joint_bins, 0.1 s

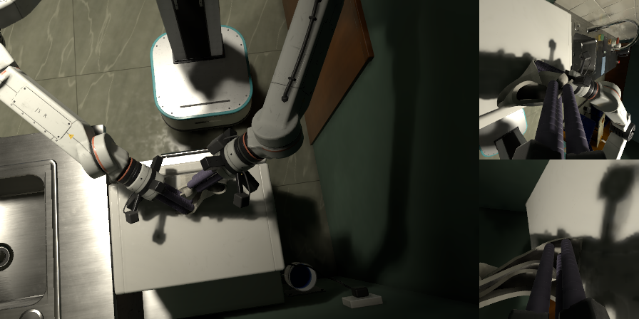R joints 101 40 73 86 110 31 -1, 790 -49 1080, 48 67 -57, 54 -73 -40, 15. L joints 131 15 35 71 26 -57 -148, 760 -12 1197, 19 -72 -67, 16 -65 74, 11. Torso joints 769. Camera 926 58 2038, -24 4 -97, 14 99 1

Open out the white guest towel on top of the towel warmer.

128 128 128 128 128 128 128 35 130 128 128 128 128 126 131 21 128
